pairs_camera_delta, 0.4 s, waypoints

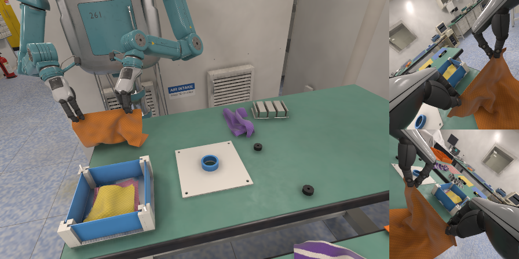R -384 -42 715, 20 79 58, 42 46 -78, 0, tips 16 39 126, 23 49 125, 4 49 126. L -229 -69 733, -4 83 56, 7 -56 83, 0, tips 12 -39 125, 17 -51 125, 4 -48 126. Base. Camera 503, -8 -81 -57

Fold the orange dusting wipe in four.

R: position x=-8 y=-44 z=-1 rotation rx=+2.0 ry=-0.5 rz=-2.6 grip=+1 thumb thumb_x=+1 thumb_y=+24 thumb_z=-9 index index_x=-3 index_y=-13 index_z=-5 middle middle_x=+1 middle_y=-8 middle_z=-4 | L: position x=-8 y=-43 z=-1 rotation rx=+1.3 ry=+0.1 rz=+2.9 thumb thumb_x=+5 thumb_y=-22 thumb_z=-9 index index_x=+2 index_y=+15 index_z=-6 middle middle_x=+1 middle_y=+7 middle_z=-4
